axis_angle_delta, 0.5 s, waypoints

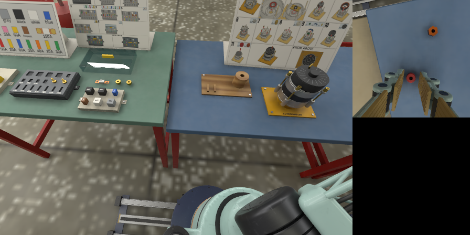R 520 -845 830, 0 0 -100, 34 94 0, 32. Base. Camera 49 214 1443, 53 3 -85, 7 -100 0

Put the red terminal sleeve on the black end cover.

position: 0.0 0.0 -0.3; rotation: -0.87 -0.49 -0.03 0.2; gripper: 0.9
